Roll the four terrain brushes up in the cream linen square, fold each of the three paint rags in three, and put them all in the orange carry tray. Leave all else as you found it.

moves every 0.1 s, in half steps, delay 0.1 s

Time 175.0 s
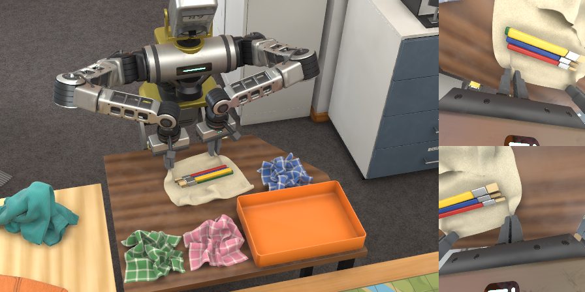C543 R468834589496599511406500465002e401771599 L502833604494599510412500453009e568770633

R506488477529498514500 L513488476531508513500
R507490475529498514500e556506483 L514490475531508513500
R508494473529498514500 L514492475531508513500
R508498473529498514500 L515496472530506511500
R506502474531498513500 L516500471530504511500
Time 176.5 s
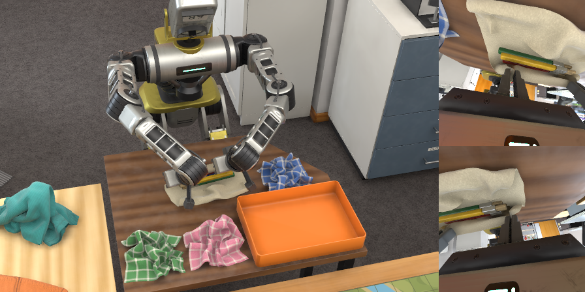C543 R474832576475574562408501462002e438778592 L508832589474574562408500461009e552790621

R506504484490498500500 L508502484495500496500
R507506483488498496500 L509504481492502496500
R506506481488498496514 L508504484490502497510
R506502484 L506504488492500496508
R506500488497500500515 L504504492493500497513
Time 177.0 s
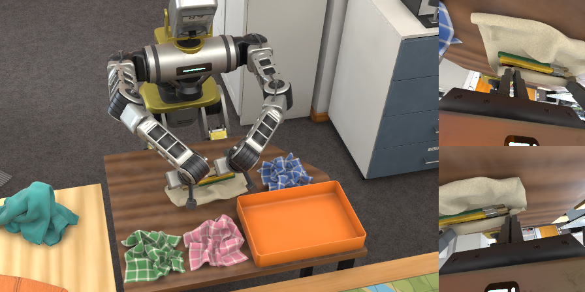C543 R476833572476579556408500461010e439778592 L510833586476578558408500462013e550789621

R503498490496500498500 L504502492493500497500
R501496487492500496507 L509496491492500496514
R500490483487500495500 L511490488487500495500
R501484477480500492503 L513484484480500492504
R500476476473500490500 L517476483476500490500
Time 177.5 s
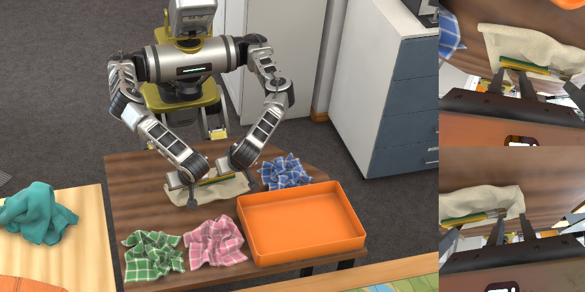C543 R476832569478583551408499461032e440777593 L512832583479583551408500461032e551787622

R498470477472500488500 L518470485472500488500e530454518
R495472479472500488500 L519472489469500487500e536450524
R490476482469500487500 L519476496470500489500
R486484488472500488500 L518484502473500490500
R488488494476500490503e444482510 L514490502476500490500
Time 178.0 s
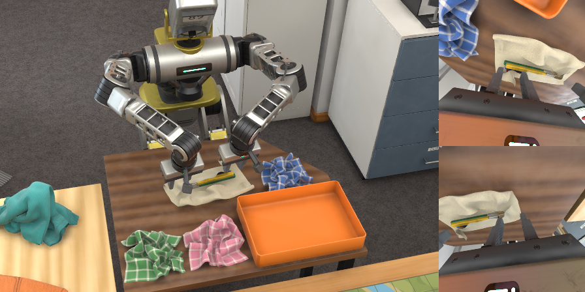C543 R475826563487595527408499461035e429766596 L517826580488595528408500461036e560776627

R493496497485500493500 L507496503485500493500
hold
R499500498 L500500500500500500500
L502500499
hold
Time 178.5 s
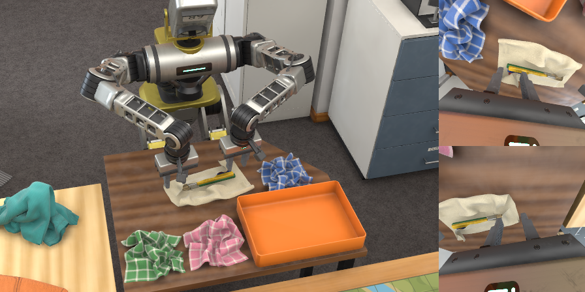C543 R474824562493598516408499461038e421764597 L518824581493598516408500461036e564772630

hold
L484500509494500499493
R499502498 L465500520489500495476
R496502498497500500500 L446500531484500492500
R496502498496500498500 L433500537480500492496
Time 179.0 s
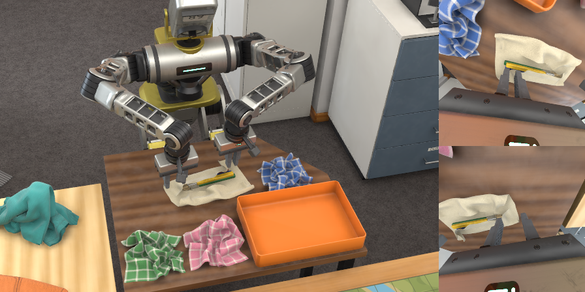C543 R474824562493598516408499461038e421764597 L514824583496599511408500461012e565770631

R497502500496500498500 L439502535484500494500
R499502498496500498500 L454506528489500495500
R499502498496500498500 L468522517
R499502498496500498500 L479538512
R500504500493500497500 L490544507
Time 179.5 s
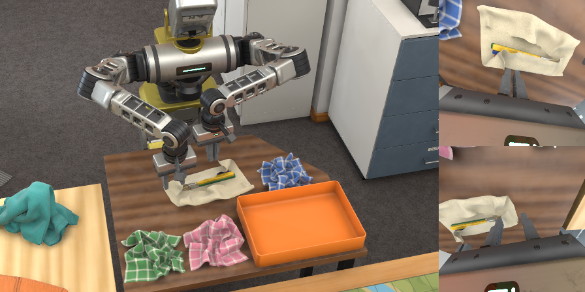C543 R473825561495599512408500461038e419764597 L501828591500600500408500461007e560766631

R500506500 L497538502
R501504502496500498500 L513524498
R503504500 L530512494
R504504502497500500500 L545506491e529500514
R506504501497500500500 L552506488
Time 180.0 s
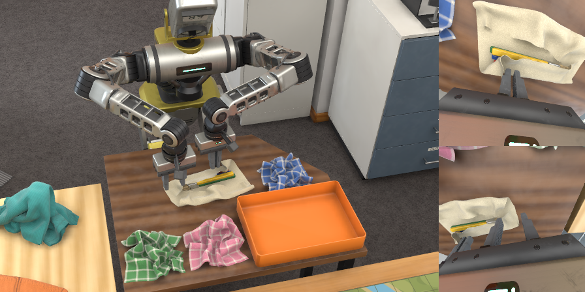C543 R473826561496600508408500461038e417763598 L504835590500600501408500461007e562770630

R508506501496500498500 L554506489
R510506503496500498500 L550506492
R512510506 L550506494
R517512507497500500500 L550508494
R522514511496500498500 L545506491
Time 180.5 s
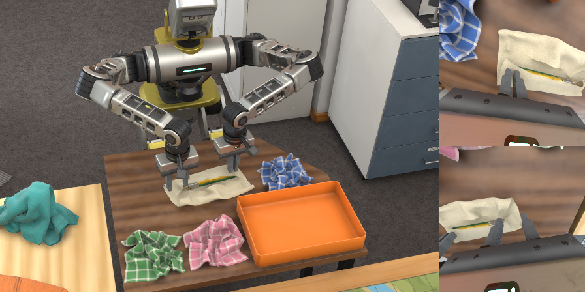C543 R476828562497600505408499461038e417763598 L518836588500600501408500461007e571771634

R525516512496500498500 L534504486500500500513
R529518514496500498500 L523498477
R531520517496500498500 L514492471500500500524
R528518515496500498500 L506488474
R520512511496500498500e513494501 L503490480
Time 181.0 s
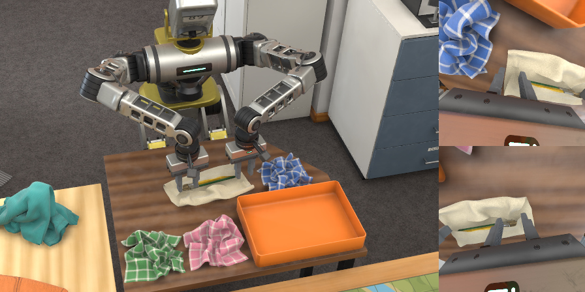C543 R483833566499600501408500461038e420764597 L525836583500600501408500462031e574773635

R511506505 L502496489
hold
L500500500
hold
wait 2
R490512497 L497514495
